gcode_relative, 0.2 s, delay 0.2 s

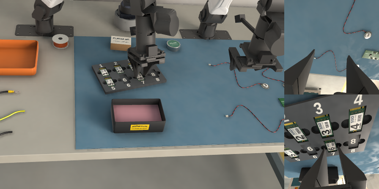R 322 3 24, 33 9 -94, -27 96 0, 28. L 397 297 113, 1 2 -100, 2 100 2, 75. Camera 1193 -210 748, -72 19 -67, 14 98 13

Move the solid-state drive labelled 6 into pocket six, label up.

G4 P0
